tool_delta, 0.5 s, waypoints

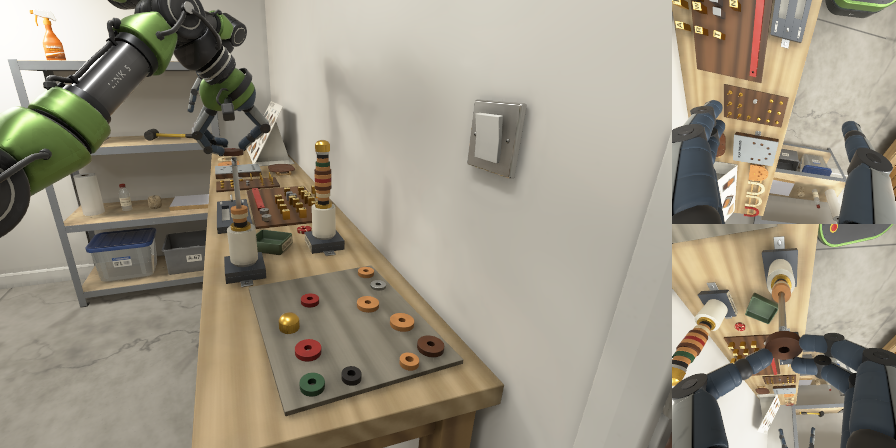R -195 127 710, -12 93 36, -95 0 -32, 21, tips 0 -20 129, 12 23 132, -12 14 128. L -387 86 1259, 0 100 0, -92 0 -40, 126, tips 0 75 145, 12 -74 147, -12 -74 147. Base. Camera 383, 0 36 93, 100 0 0

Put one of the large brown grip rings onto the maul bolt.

R504500509500500500486t500507497i500489496m500501500 L501500500500500500500 B500500500
